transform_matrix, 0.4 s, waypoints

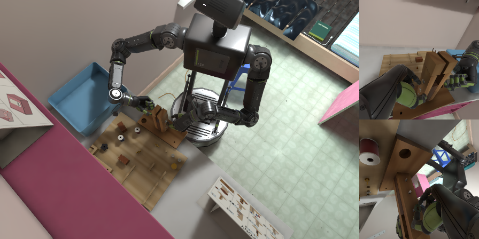R 372 -212 154, 29 96 1, -67 21 -71, 11, tips 17 26 107, 18 59 109, 7 45 64, -10 42 57, -22 41 52. L 384 -117 164, -20 -66 -73, -96 29 1, 15, tips 15 -25 124, 15 -68 125, 7 -43 74, -10 -40 66, -21 -39 59. Base. Camera 772 49 1261, -34 -10 -93, -31 95 1
right matrix: 0.681 -0.673 0.290 0.372 -0.197 0.213 0.957 -0.212 -0.706 -0.709 0.013 0.154; gripper: 0.011; thumb: 0.017 0.026 0.107; index: 0.018 0.059 0.109; middle: 0.007 0.045 0.064; ring: -0.010 0.042 0.057; little: -0.022 0.041 0.052
left matrix: -0.207 -0.957 -0.205 0.384 -0.696 0.291 -0.656 -0.117 0.688 0.007 -0.726 0.164; gripper: 0.015; thumb: 0.015 -0.025 0.124; index: 0.015 -0.068 0.125; middle: 0.007 -0.043 0.074; ring: -0.010 -0.040 0.066; little: -0.021 -0.039 0.059
base: 0.000 0.000 0.000

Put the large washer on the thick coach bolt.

right matrix: 0.680 -0.673 0.291 0.373 -0.195 0.217 0.957 -0.210 -0.707 -0.707 0.017 0.155; gripper: 0.000; thumb: 0.017 0.028 0.106; index: 0.019 0.054 0.106; ring: -0.010 0.043 0.057; little: -0.021 0.041 0.052
left matrix: -0.201 -0.957 -0.211 0.384 -0.682 0.291 -0.671 -0.119 0.703 0.009 -0.711 0.161; gripper: 0.014; index: 0.015 -0.067 0.125; little: -0.022 -0.039 0.058
